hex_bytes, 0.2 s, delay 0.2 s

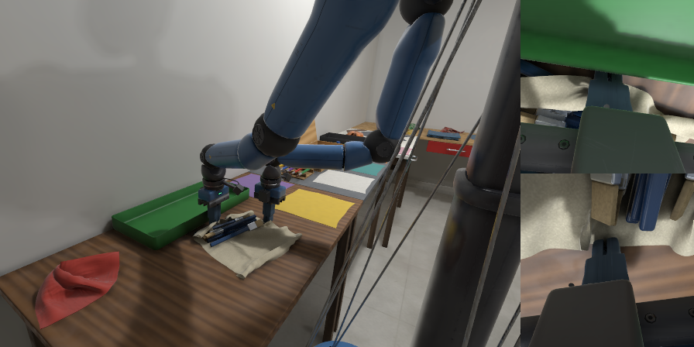R 46 442 834, 0 100 1, -84 -1 54, 2. L -131 442 796, 1 100 0, 54 0 84, 2. Base. Camera 456, 1 32 95, 100 -4 0

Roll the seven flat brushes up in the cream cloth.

800800800800800800EFC8037F8763800800800EFE800800800
